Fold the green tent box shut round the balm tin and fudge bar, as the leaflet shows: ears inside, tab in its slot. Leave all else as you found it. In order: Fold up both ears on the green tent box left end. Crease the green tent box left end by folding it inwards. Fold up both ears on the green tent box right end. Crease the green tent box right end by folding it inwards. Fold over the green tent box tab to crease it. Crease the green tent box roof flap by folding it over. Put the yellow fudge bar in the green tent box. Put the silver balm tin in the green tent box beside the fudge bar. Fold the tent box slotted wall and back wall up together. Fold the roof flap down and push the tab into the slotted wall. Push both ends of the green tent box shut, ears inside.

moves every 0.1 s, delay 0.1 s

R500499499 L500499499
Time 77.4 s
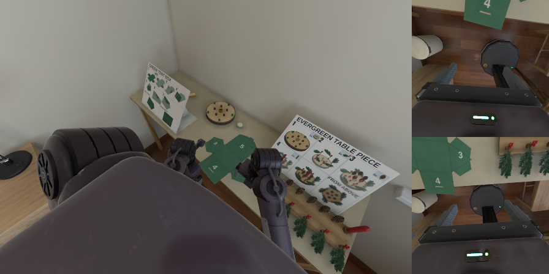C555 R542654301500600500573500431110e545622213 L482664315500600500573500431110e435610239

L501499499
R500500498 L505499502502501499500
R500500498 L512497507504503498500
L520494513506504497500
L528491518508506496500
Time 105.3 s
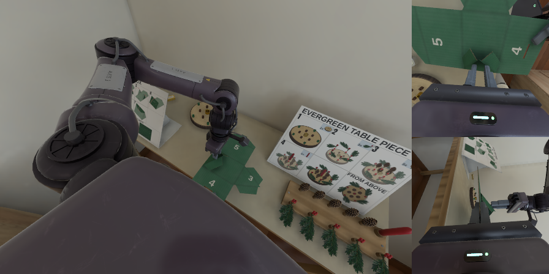C555 R506653292463500593500400500001e571616173 L511643329498600496445496416017e444553346

L505467496e507475500
L503468497e504475499
L501480498e501484499
L500494499
hold
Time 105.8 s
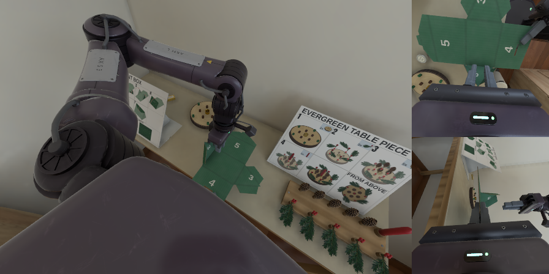C555 R506653293463500593500400500001e571616173 L513629328498600496445496416017e445542346

hold
hold
L512499491500500500540e518491502
L524499483500500501540e535482504
L532499478500500501540e547477501
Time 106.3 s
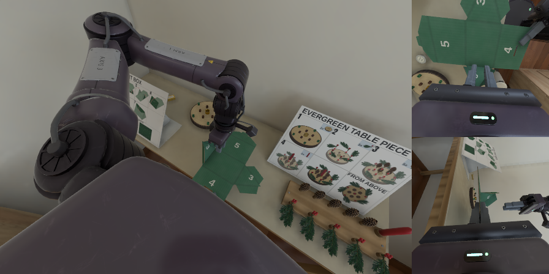C555 R507653292463500593500400500001e571616173 L515629327498600496445496416017e449540346

L536500476499500501540e549480498
L537500475499500501540e549489496
L536500475499500500540e544497495
L535500474499500500540e544501492
L534503475499500500540e544504489
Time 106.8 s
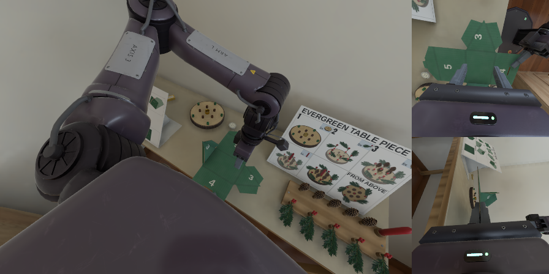C555 R506653292463500593500400500001e570616173 L534630315496600495445493417068e474532345

L530512477499501500527
L524521480
L514529486
L506534491
L502533494
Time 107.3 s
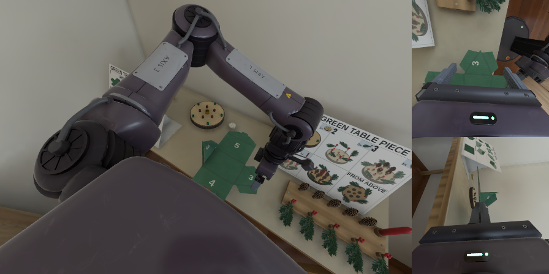C555 R506653292463500593500400500001e570616173 L549639304495600494445492417110e493538340

L500530496
L499525497
L499519498
L499516499
L499515499
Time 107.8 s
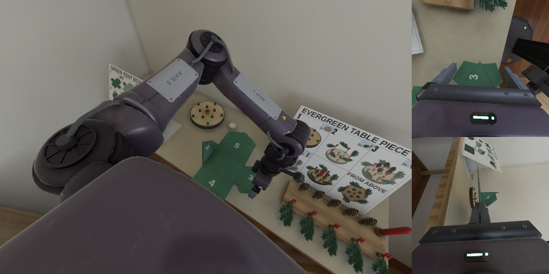C555 R506653292463500593500400500001e570616173 L550654302495600493445492417110e498548339

L499509499
hold
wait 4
L499499500
hold
hold
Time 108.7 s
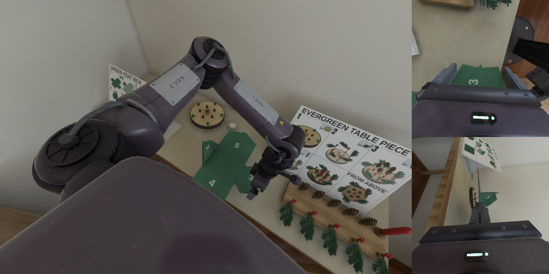C555 R506653292463500593500400500001e570616173 L550658302496600494445492417110e499551339

L500499499501499500486
L501499499
hold
L500498499
L499496500500500499500
L499495500
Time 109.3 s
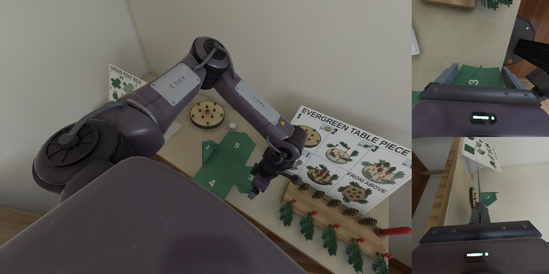C555 R506653292463500593500400500001e570616173 L550658302495600494445493417102e499551338

L499494500
L500493500500500500493
hold
L500498499
hold
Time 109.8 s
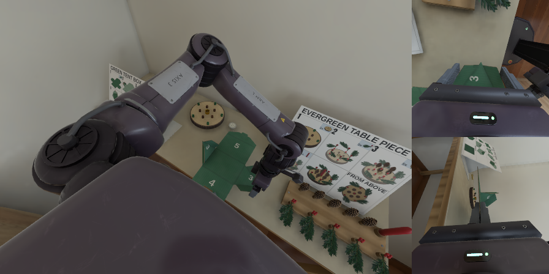C555 R506653292463500593500400500001e571616173 L550655302496600494445493416096e498549339

hold
hold
hold
L499496499500500500490
L499493499501500500490
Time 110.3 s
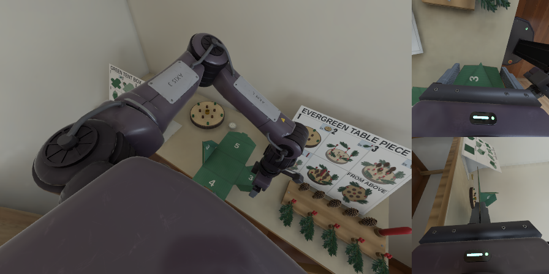C555 R506653292463500593500400500001e570616173 L550655302496600494445493417096e498549339

L498493500501500500490
L497494500500500500490
L497495501500500500490
L498496501500500500490
L498497501500500500490
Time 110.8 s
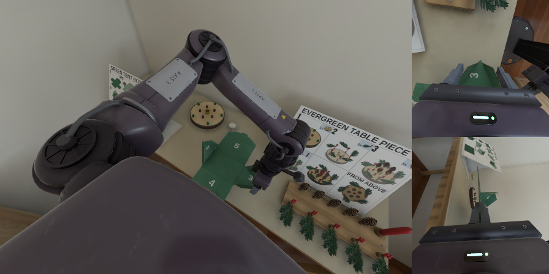C555 R506653292463500593500400500001e570616173 L550652302496600495445494416077e497547339

L498498501500500500490
L499499500500500500490
L499499499500500500490
L499499499500500500490
L499499499500500500490
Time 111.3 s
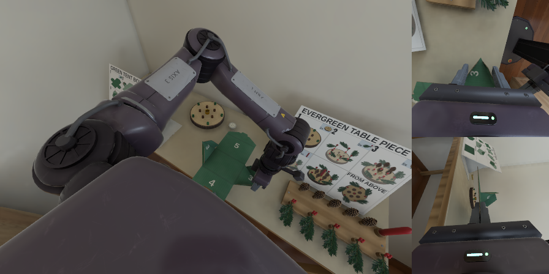C555 R506653292463500593500400500001e571616173 L549651303496600495446493416055e497547340

L500500499500500500490
L500500499500500500490
L499499499500500500490
L499499499500500499490
L499499500500500499490
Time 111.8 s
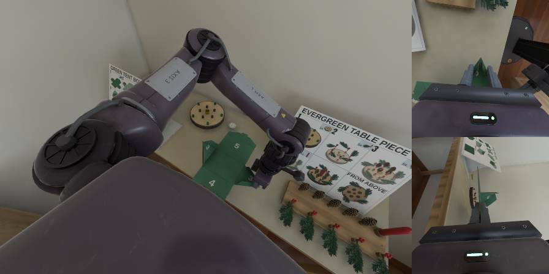C555 R506653292463500593500400500001e570616173 L549651302496600495446493416030e497547340

L499500500500500500490
L499500500500500500490
hold
hold
hold
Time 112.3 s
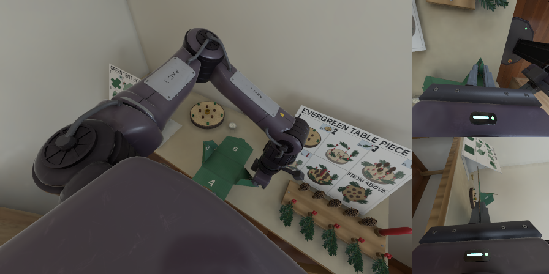C555 R506653292462500593500400500001e571616173 L549651303497600494446493416012e496547340

L507498494501500500505
L515498489
L516504488
L511511491
L503515496
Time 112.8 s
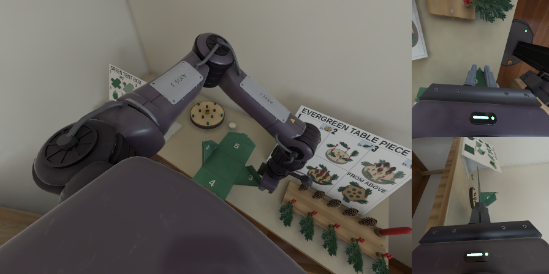C555 R506653292463500593500400500001e570616173 L555653299496600495446494416017e501548337

L496515500
L493507503
L493496504
L494489504e495489504
L494487503e495488503
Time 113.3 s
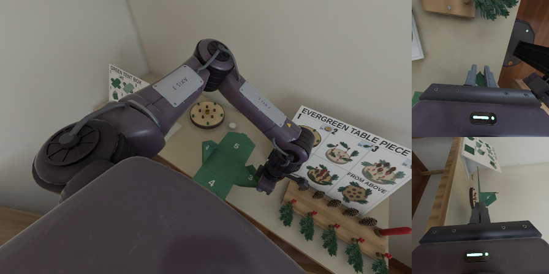C555 R506653292462500593500400500001e571616173 L554656299497600495446494416017e502551337

L493485504e492490505
L492483505
L489481507
L487481508
L484482510
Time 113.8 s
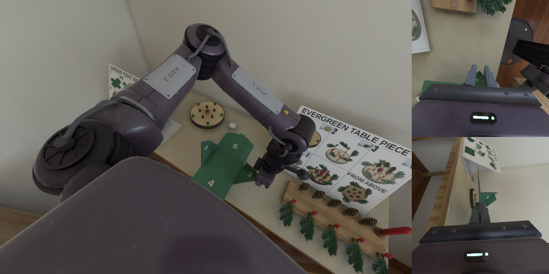C555 R505653292461500592501400500001e571616173 L550647303497600495446494416017e497545340

L482484510
L480487511
L478490512
L477494513
L478496513
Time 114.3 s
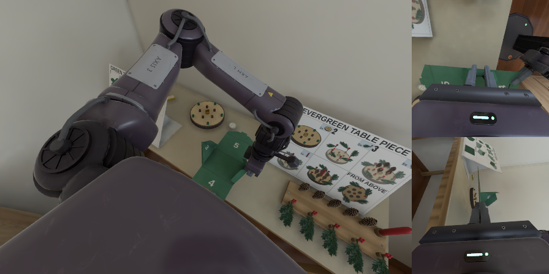C555 R506653292462500593500400500001e571616173 L541639309497600495445494416017e485540344

L479499513e478495505
L481503511
L484505509
L486507508
L488508506
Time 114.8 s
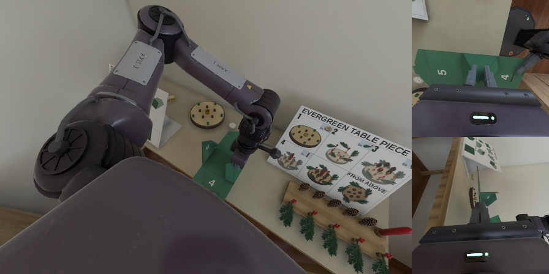C555 R506653292463500593500400500001e571616173 L531641316497600495446494416017e474539346

L490507504
L494504502
L498499500
L498486501
L497473503
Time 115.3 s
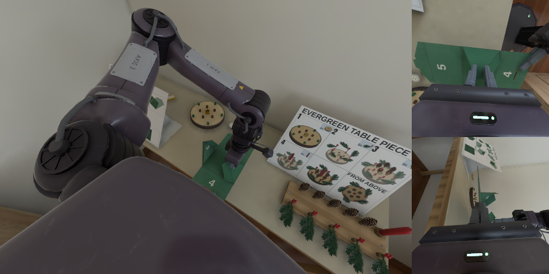C555 R506653292463500593500400500001e571616173 L527642318496600495446494416017e469540347

L497467504
L497469503
L499481501
L500493499
hold
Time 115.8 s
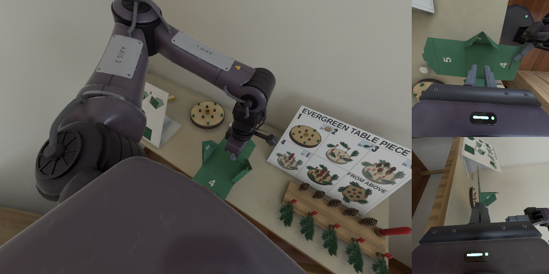C555 R507653292463500593500400500001e571616173 L526629320497600495446494416017e464534347

hold
hold
hold
L500500498
hold
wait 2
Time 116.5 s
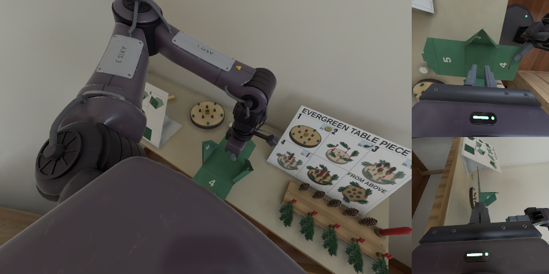C555 R506653292463500593500400500001e571616173 L526629319497600495446494416017e464534347

R500505499 L506504513500501500483e506498499
R500510499 L514509529
R501512500 L519513539501500499500
R501511501 L521515543502500499500
R500511500 L521514544502500499500
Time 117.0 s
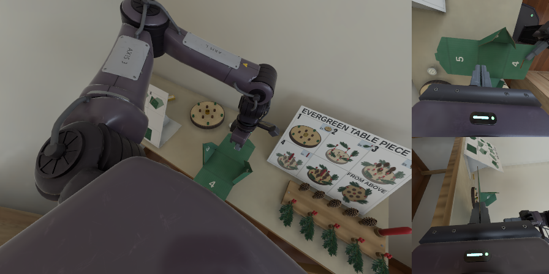C555 R507658293463500593500400500001e570617174 L533634333497600495445494417000e467535347

R500512499 L521514544502500498500e520504498
R499511499 L521514544502500498500
R499511499 L522514544502500498500
R500511499 L521518542502500499500
R501512499500499500500 L519523539502500499500
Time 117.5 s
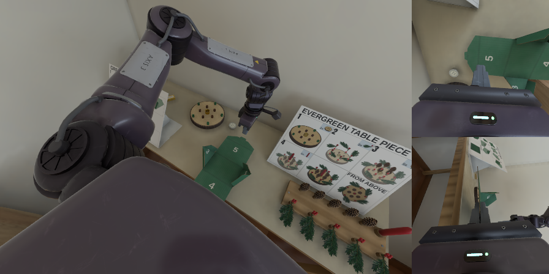C555 R507664293463500593500400500001e567618176 L544642358499600498445498417000e478539346

R500511499 L516531531502500499500
R500510499 L512539522
R500506499 L509544514
L506545507
L502540503
